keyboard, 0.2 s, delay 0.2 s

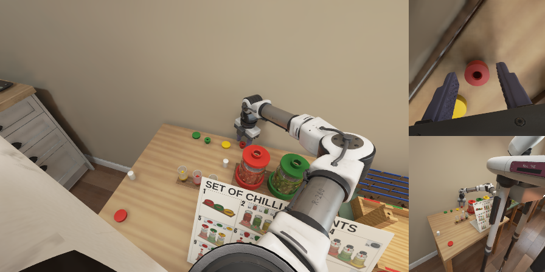R 185 634 559, 0 100 1, 56 1 -83, 49. Base. Camera 670, 0 73 69, 100 0 0

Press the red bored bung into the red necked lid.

> x40
